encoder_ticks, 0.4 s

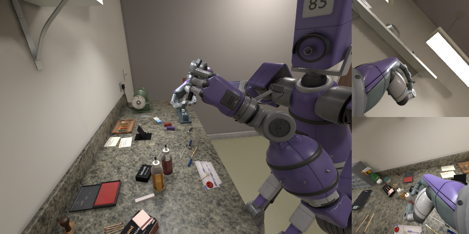R joints 70 70 -17 121 85 -73 85, 484 -216 263, 13 77 -63, 91 -34 -23, 14, tips 17 27 106, 17 68 108, 6 43 74, -10 40 66. L joints 71 18 -26 115 24 -27 90, 549 -25 426, 26 -95 16, -79 -30 -53, 0, tips 19 -36 106, 21 -53 107, 6 -45 63, -11 -44 56. Torso joints 446. Camera 747 354 503, -32 -85 -41, -93 37 -4
2844,2843,1854,3429,3010,1215,3017,14,17,27,106,17,68,108,6,43,74,-10,40,66,2853,2248,1747,3360,2323,1735,3067,0,19,-36,106,21,-53,107,6,-45,63,-11,-44,56,446

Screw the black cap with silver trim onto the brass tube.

2785,2982,1828,3467,2955,1134,3000,14,17,26,106,17,68,108,6,43,74,-10,40,66,2884,2308,1671,3262,2276,2029,2939,0,21,-47,101,22,-41,98,6,-45,62,-10,-43,55,446
